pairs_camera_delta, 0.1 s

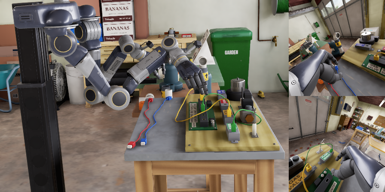R 229 -17 1632, 43 89 12, 18 4 -98, 17, tips 15 24 124, 15 69 125, 6 43 74, -10 40 66, -21 39 59. L 79 -105 2024, 41 88 24, -55 45 -70, 18, tips 15 -24 124, 15 -69 125, 6 -43 74, -10 -40 66, -21 -39 60. Base. Camera 556, -5 -97 -24

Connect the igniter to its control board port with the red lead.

R: position x=-33 y=-1 z=-14 rotation rx=-3.3 ry=-6.0 rz=+4.0 grip=-1 thumb thumb_x=+0 thumb_y=+0 thumb_z=+0 index index_x=+0 index_y=+0 index_z=+0 middle middle_x=+0 middle_y=+0 middle_z=+0 little little_x=+0 little_y=+0 little_z=+0 | L: position x=-7 y=+2 z=+15 rotation rx=+4.9 ry=+4.8 rz=+4.5 grip=-1 thumb thumb_x=+1 thumb_y=+0 thumb_z=+0 index index_x=+0 index_y=+0 index_z=+0 middle middle_x=+0 middle_y=+0 middle_z=+0 ring ring_x=+0 ring_y=+0 ring_z=-1 little little_x=+0 little_y=+0 little_z=-1 | base forward=+0 left=+0 turn_left=+0.0
